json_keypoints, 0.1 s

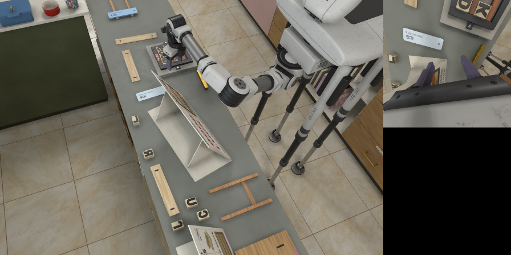R 642 -290 177, 2 -5 -100, -90 -43 0, 64. Base. Camera 1050 626 1212, -27 -46 -84, -90 44 4
{"arm": {"points": [638.6, -283.7, 296.3, 679.7, -271.6, 176.6, 603.5, -307.8, 176.5]}, "base": [0.0, 0.0, 0.000]}

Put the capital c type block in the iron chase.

{"arm": {"points": [633.0, -215.5, 313.1, 670.7, -195.2, 193.3, 605.0, -248.1, 193.4]}, "base": [0.0, -0.2, 0.000]}
